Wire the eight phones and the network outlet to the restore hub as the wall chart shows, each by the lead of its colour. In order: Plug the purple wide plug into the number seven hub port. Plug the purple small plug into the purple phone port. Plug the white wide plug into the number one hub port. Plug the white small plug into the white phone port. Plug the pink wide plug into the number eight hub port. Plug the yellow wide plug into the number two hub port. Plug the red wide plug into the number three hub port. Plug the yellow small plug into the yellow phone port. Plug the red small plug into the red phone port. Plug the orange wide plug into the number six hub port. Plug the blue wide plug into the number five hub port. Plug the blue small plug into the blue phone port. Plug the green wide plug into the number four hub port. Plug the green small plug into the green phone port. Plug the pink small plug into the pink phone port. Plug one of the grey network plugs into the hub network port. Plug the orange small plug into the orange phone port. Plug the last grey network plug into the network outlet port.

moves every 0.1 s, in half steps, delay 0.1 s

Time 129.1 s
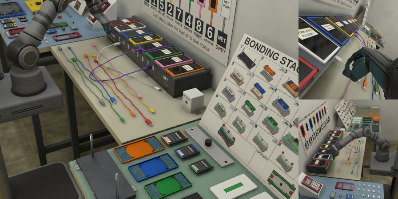C533 R450683684519598511548500412000t515533590i516543591m506537557e404623627

B501485500
B502475500
R506498494 B503473500
B502484500
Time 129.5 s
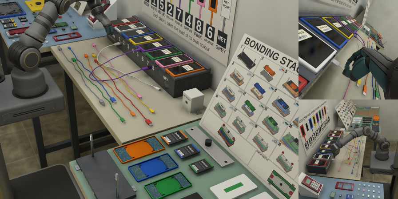C533 R454683678519598511548500412000t515533590i516543591m506537557e407623623

hold
hold
Ri500499499
hold
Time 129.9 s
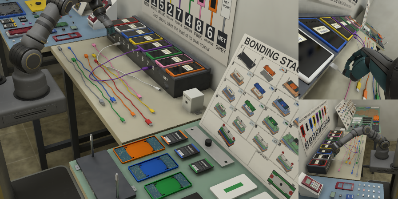C533 R455683677519598511548500412000t515533590i516543591m506537557e409623619

hold
Rt500501499
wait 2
R514484471501496498500
R530470441501492498500
R547460407502488497500
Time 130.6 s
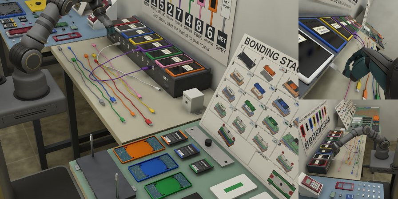C533 R455683676519598511549500413000t514533590i516543591m506537557e409623619

R558462388503486495500i500498499
R564472377503486495500
R565482371503486495500
R565492371502486497500
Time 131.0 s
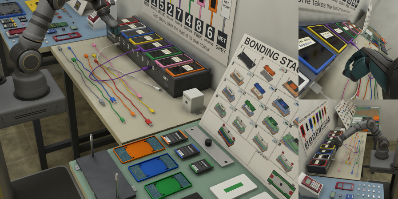C533 R464677659520597514555500417000t514533590i516543591m506537557e406612605

R565496371502486497500
R565498371503486495500
R565500371503486495500
R565500371505486496500t500502499
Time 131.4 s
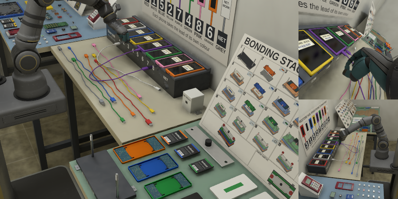C533 R476676638521596517562500422000t514533590i516543591m506537557e399605593

R565500371505486496500
R567502372503486495500
R567508372503486495500t501502499
R564524377502488497500
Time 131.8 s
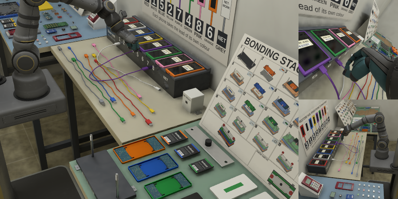C533 R487676616522595522569501427000t514533590i516543591m506537557e394603586

R561544383502488497500
R553572397502490497500
R544590412
R531590437503496499500e558520486
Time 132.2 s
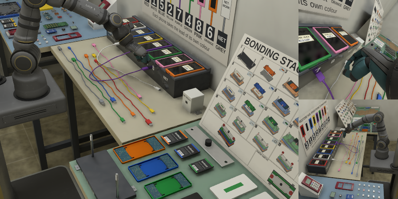C533 R498684594522594525574500433000t515533590i516543591m506537557e401605583

R521576459
R513548477
R506524490
R504508497
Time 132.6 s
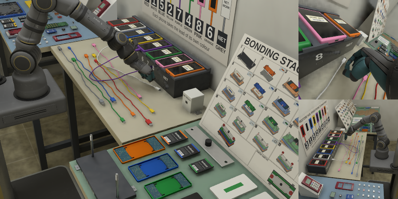C533 R502696587522594526575501434000t515533590i516543591m506537557e407607581

hold
hold
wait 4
R499500502
hold
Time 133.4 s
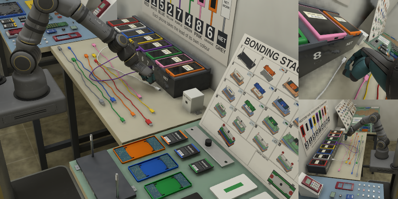C533 R502697587522594526575501434000t515533590i516543591m506537557e408607582

hold
hold
R516508509
R531518518500502500500
R540528522
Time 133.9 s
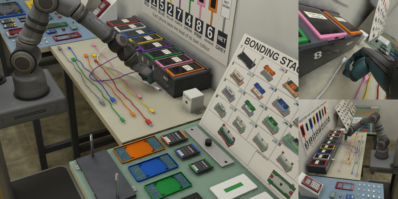C533 R502697587522594526575500434000t515533590i516543591m506537557e408608582

R538532519
R524530511500502500500
R513526505
R503518502
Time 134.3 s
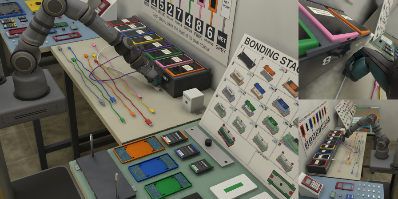C533 R508702591522594526574501433000t515533590i516543591m506537557e415612584

Rt500501499
R498502499
R496502495t500505498i501496498m500500501
R489500487t502512493i503489492
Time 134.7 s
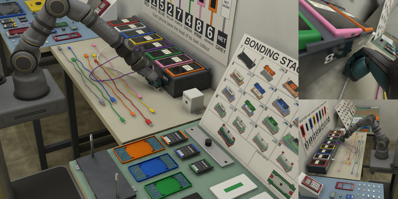C533 R509704591523594526574500433000t515533589i516543591m506537557e416612585

R482500479t503519487i504483486m500500499
R476500473t503520487i504482486m500500498
R474502472t503516490i504485489
R474500472t502511494i502489493m500500498
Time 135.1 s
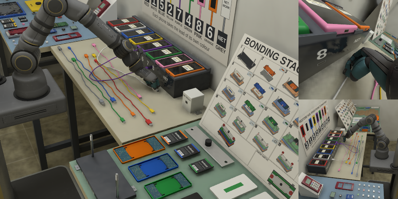C533 R506704587523594526574501433000t515535589i516542591m506537556e414611584

R474502472t503514492i503487491m500500498
R474502472t503516490i504485489
R476502473t503517488i504484487m500501498
R481502480t504519486i505482485
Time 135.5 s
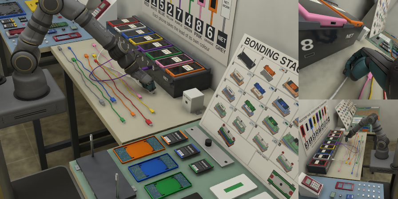C533 R502704583523594526574500433000t515535590i516542591m506537554e411609584

R490500485500502500500
R498488495500508500500
R503476499499520502500
R502472501498540503500
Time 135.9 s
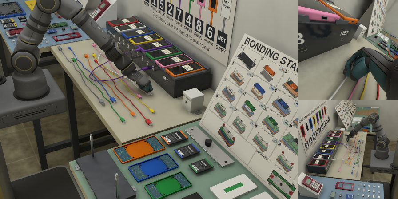C533 R500703580523594525572500431000t514535590i516542591m506538553e409608583

R498480499499560506500
R497490498501572507500
R497494496501578507500
R497494498501578507500e540524515
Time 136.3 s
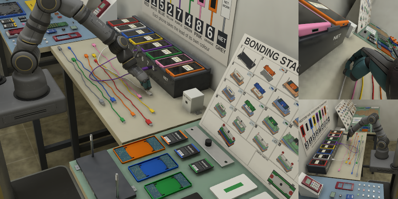C533 R500700580528595516545502411000t514535590i516542591m506538552e411610586

R497494496501580507500
R498494495502580508500t503516489i504486488m500501498
R498494495503580506500t502511493i503490492
R497494496503578506500t501506496i501494495
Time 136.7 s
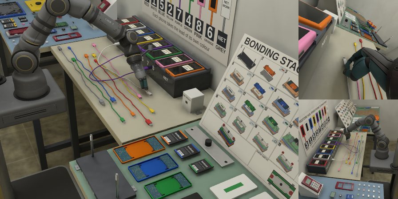C533 R499699579529596505505504400000t514535590i516542591m506538552e417613588

R497494494504580505500t501501498i501499498m500501498
R498494495506580506500t500499499i500500499m500499501
R498494495507580504500i499500500m500498504
R498494495507578504500m500498505
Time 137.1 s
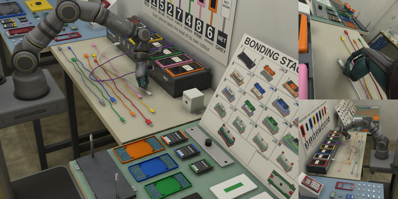C533 R499698578526597495459506409000t514534589i517543591m506539550e425621590

R498494495505576503500m500499504
R502496497505562503500m500500503
R504498500503546502500
R504498500503528499500
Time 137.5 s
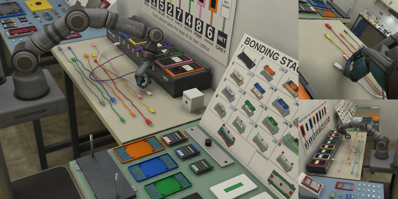C533 R498697577520597488423508436000t514533589i516543591m506537555e433630590

R504498500502516501500t500502500
R503498499500508500500
hold
Rm500500501
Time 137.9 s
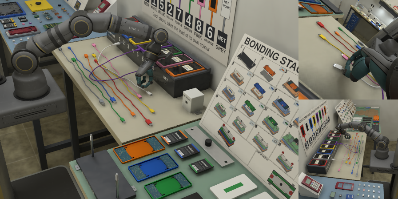C533 R499697577518597487415508447000t514534590i516543591m506537556e436634590

hold
Ri501498499
hold
R500500500t501499500i500502500m499500501
R500502500t501494500i499507500m499499503
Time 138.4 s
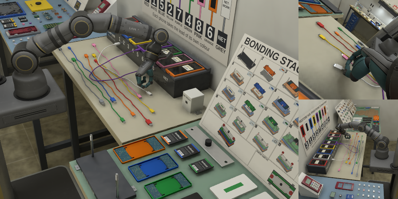C533 R499697577518597486415508448000t514534590i517543591m506537557e436634590

Rt500490501i498511501m500500505
R500504500500498500500i498510500m500500504
R500508500499486502500i499506500
R501514503498474503500t500498500i499502500
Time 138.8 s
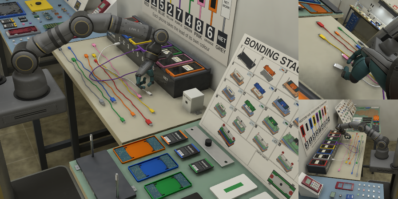C533 R499697577518597486415508447006t514526590i515553592m505537562e436634590

R501520503497470505500
R501524503498474503500t501501500i500499500
R502522501499484502500t500501500
R502518501
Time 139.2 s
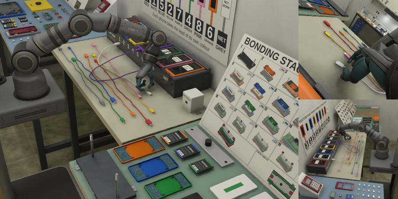C533 R499701577518598488424506435009t514524590i515555592m505537562e435633591

R502512501
R500508500
hold
hold
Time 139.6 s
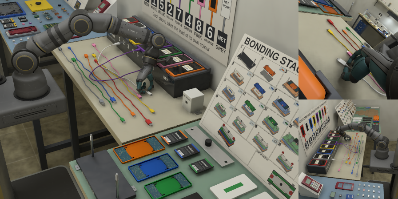C533 R499703578518598488426505433008t514525590i515554592m505537562e435633591

hold
R500504500t500502500i500497500
R500506500t500504500i500495500e502504492
Ri500495500
Rt500503500i500495500
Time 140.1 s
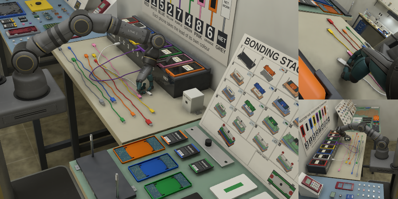C533 R499704578518598488426505433005t514526590i515552592m505537562e435634591

Ri500495500
Rt500502500i500495500
Rt500503500i501495500
Rt500504500i501496500
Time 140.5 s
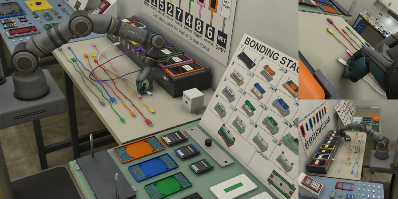C533 R499704578518598488426505433000t515529591i516546592m505537562e435634590

Rt501503498i501497498
Rt501512493i502489493m500500498
Rt503519488i504483487m500500497
Rt503518488
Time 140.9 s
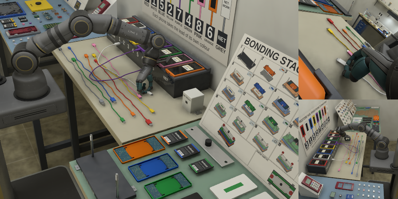C533 R499704578518598488426506433000t515531590i516544591m505537561e435634590

Rt502514492i503487492m500500497
Rt501509495i502491495
Rm500500497
Rt501509495
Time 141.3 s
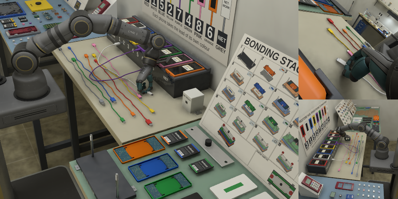C533 R499704578518598488426506433000t515532590i516544591m505537558e435634590

Rm500500497
hold
R501498498m500500498
R498492499
R494478499500496500500m500501498
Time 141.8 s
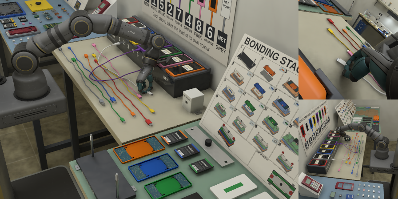C533 R499704578518598488426505433000t515531590i516544591m505537554e435634590

R488466498500490500500
R483458497500486500500
R479460497500484500500
R483472497500486500500
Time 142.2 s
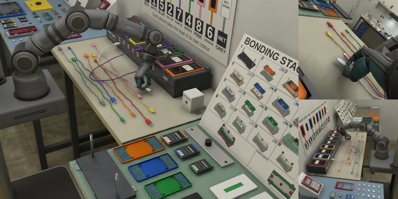C533 R497699577519598489430506429000t515531590i516543591m505538553e432630590

R489484499
hold
hold
hold
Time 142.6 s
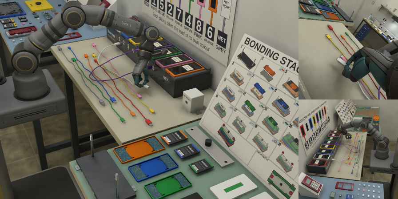C533 R496696577519598490434506425000t515531590i516543591m505538553e429625590

B500501500
B499509500
B498521500
B497528500
B498523500
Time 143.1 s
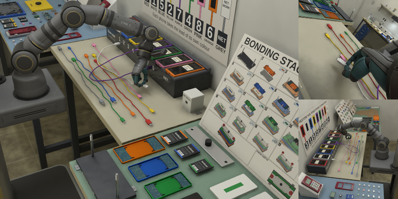C533 R494696580519598491433506426000t515531590i516543591m505538553e427625593

hold
hold
hold
hold
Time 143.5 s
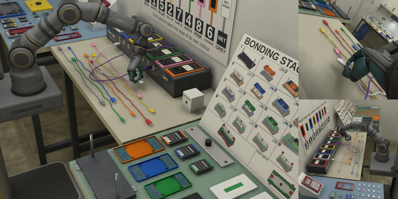C533 R490696585519598490433506426000t515531590i516543591m505538553e424625598

hold
hold
hold
hold
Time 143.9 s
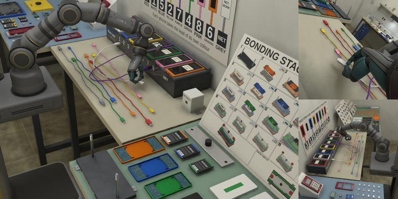C533 R490696585519598490434506426000t515531590i516543591m505538553e424625598

R493470517500492500500
R483442534500484500500
R471416560500474500500
R463410578499468502500
R455418597499460502500t501511494i502490494
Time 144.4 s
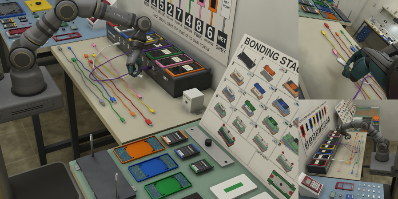C533 R488688590520598492439506421000t515531590i516543591m505538553e419621599

R451434608497456501500t501513493i502488493
R445458616497454501500t502515491i503487491
R443478624496452503500t502517489i503485488
R442492625496452503500t503519487i504483486
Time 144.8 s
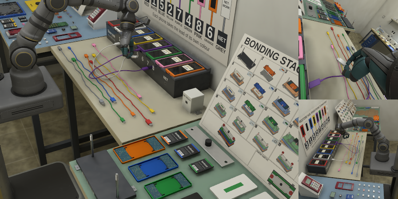C533 R479676610521598496464504407000t515532590i516543591m505538553e407612603

R441498627499452502500t503521486i504482485
R442500625499452502500
R442500625499452502500
R443500626498452499500e485502526
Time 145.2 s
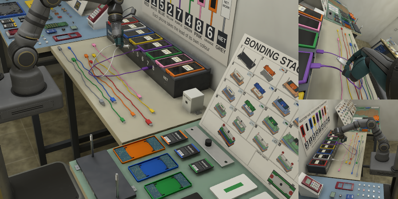C533 R470675629521598500488503401000t515532590i516543591m505538553e402610607

R442500628498452499500t503519487i504482486
R442500628498452499500t502515491i503486490m500500499
R443500626500452500500t501511494i502490493
R443504626500454500500t501510494i502490494
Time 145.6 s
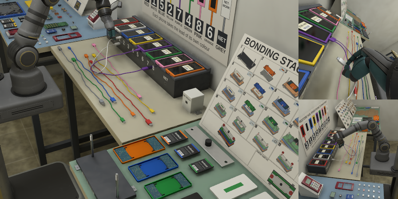C533 R460675651521598504517501401000t515532591i516543592m505538552e400611612

R444508625500456500500
R452520620500464500500m500500501
R467530608500474500500
R492536580500484500500t502513493i503488492
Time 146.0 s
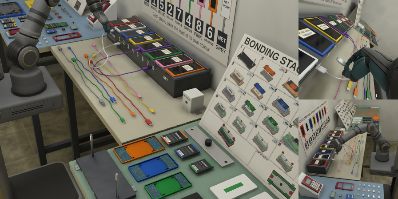C533 R450677673519598509542500409000t515532591i516543592m505538552e399615620

R514532553t501512493i502489493
R519522527t502514492i503488491
R517512511t501511494i502490494
hold
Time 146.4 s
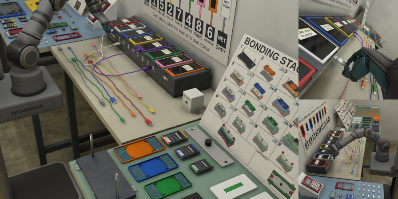C533 R450682684518598510548500412000t515532591i516543592m505538553e401623629

hold
R501498498
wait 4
R502498497
hold
hold
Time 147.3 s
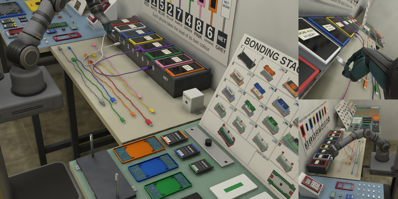C533 R450683685518598510548500412000t515532591i516543592m505538553e401623629

hold
R505498498497500505500
R510498499495500509500
R514498499494500510500
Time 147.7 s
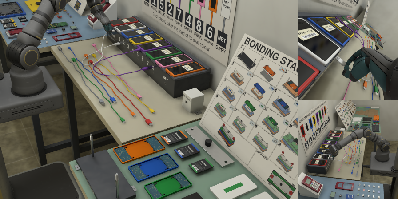C533 R451683685516598509548500412000t515532591i516543592m505538553e402624630

R515498502
R514498503498500503500
R511498504
R510498503
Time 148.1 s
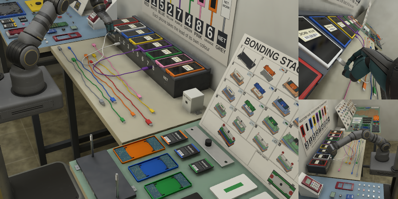C533 R453683685513599507548500412000t515532591i516543592m505538553e403627631

hold
Rt501513493i502488492
Rt502515491i503486490
Rt502517489i503485488
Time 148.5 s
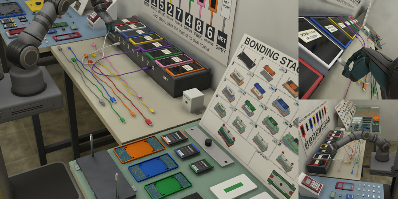C533 R453682686513599507548500412000t515532591i516543592m505538553e403628632

Rt503518487i504483486
Rt503520486i504482485
R504498500t503521485i504481484
R505496503i505481484
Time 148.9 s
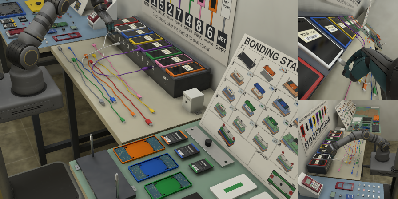C533 R453682686513599507548500412000t515532591i516543592m505538553e403628632

R506494506
R511494509
R515496510
R517498510
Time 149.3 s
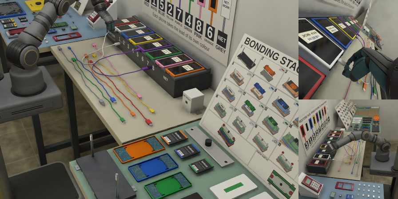C533 R454682687513599507548500412000t515532591i516544592m505538553e403629633

R517500510
R518498508
hold
R510500503
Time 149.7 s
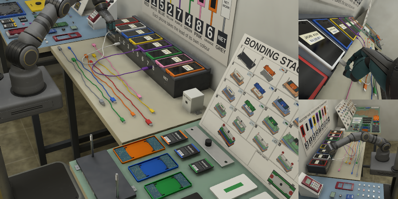C533 R454682687513599506548500412000t513533591i516544592m505538553e404631634

R506500501
R504500497
R502500497
hold
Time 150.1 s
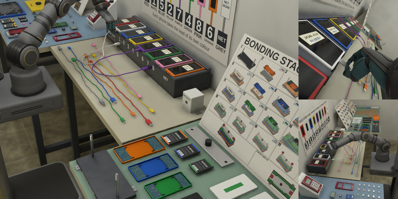C533 R454682687513599507548500412000t513533591i516544592m505538553e403630633

hold
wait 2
Rt504514490i503487489m500500502
R501498498t502501498i500501497m500499504
Rt501492500i499511499m500498507
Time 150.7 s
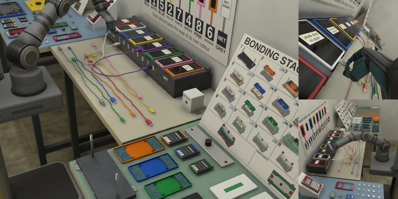C533 R454682687513599507548500412000t513532591i516544592m505538554e403629633

Rt501490501i498513500m500499507
Rt501490501i499512501
Rt500495500i499504500m500501503
hold
